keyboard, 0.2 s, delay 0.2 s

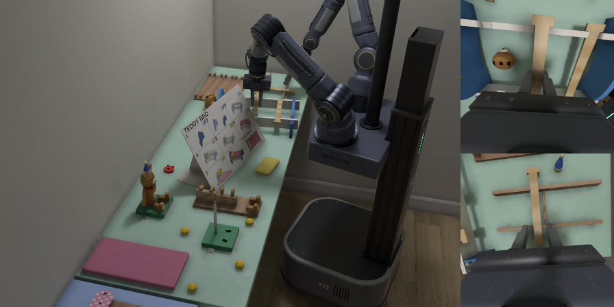R 259 1119 2213, -41 90 11, 26 0 97, 38. L 110 1103 1973, 0 100 0, 99 0 -15, 20. Base. Camera 1191, 0 57 82, 100 0 0

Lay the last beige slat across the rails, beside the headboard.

R> a8 f17 w2 L> x20
